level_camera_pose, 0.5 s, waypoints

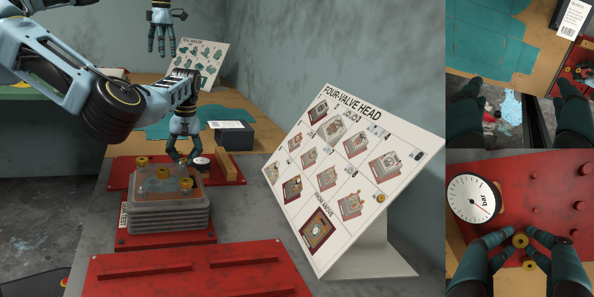R -85 385 830, 0 100 0, -99 0 -11, 16, tips 18 -16 131, 19 16 131, -19 17 131, -19 -16 131. L -198 123 1112, 0 100 0, 48 0 -88, 112, tips 19 66 131, 19 -66 131, -19 -66 131, -19 66 131. Base. Camera 1213, 3 38 92, 100 -7 0
R479596457500600500401500489016t500500500i500500500m500500500r500500500 L451531528500600500548500412112t500500500i500500500m500500500r500500500 B500500500

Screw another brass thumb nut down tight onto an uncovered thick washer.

R479596457500600500401500489000t500510500i500493500m500490500r500509500
